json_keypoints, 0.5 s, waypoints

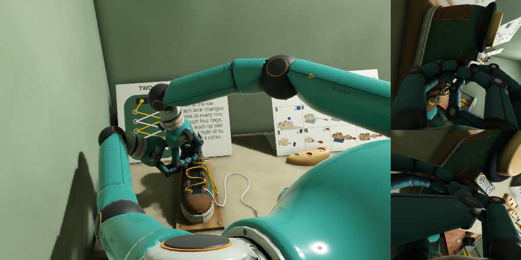R 589 -42 126, 6 -34 -94, 31 -89 34, 0, tips 0 -8 130, 12 5 131, -12 2 131. L 613 -29 121, -2 -85 -53, -4 -53 85, 2, tips 0 10 131, 12 -6 131, -12 -10 131. Base. Camera -125 320 613, 79 -42 -44, -49 -87 -5
{"right": {"points": [581.1, -1.0, 238.6, 585.7, -32.7, 122.5, 591.9, -50.4, 129.3], "thumb": [0.0, -8.3, 129.9], "index": [11.5, 4.9, 131.1], "middle": [-11.5, 1.7, 130.9]}, "left": {"points": [616.1, 72.5, 184.9, 612.9, -34.8, 130.1, 613.6, -23.3, 111.9], "thumb": [0.0, 10.5, 130.7], "index": [11.5, -6.1, 130.8], "middle": [-11.5, -10.2, 131.1]}, "base": [0.0, 0.0, 0.000]}

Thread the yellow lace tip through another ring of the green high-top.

{"right": {"points": [580.6, -0.7, 238.7, 585.1, -32.4, 122.6, 591.3, -50.1, 129.4], "thumb": [0.0, -6.0, 128.5], "index": [11.5, 2.9, 129.8], "middle": [-11.5, -0.9, 128.7]}, "left": {"points": [615.5, 71.9, 183.8, 612.2, -34.9, 128.2, 612.9, -24.3, 111.3], "thumb": [0.0, 6.9, 127.3], "index": [11.5, -2.6, 129.6], "middle": [-11.5, -5.2, 129.9]}, "base": [-0.1, 0.2, 0.000]}
